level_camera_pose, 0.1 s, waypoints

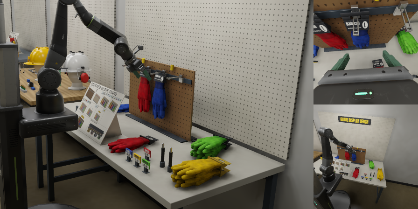R -60 367 2001, 53 78 34, 57 -4 -82, 103. Base. Camera 718, 1 25 97, 100 -4 0
R485592750553578534557496418103 B500500500

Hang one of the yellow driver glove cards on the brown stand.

B479320499
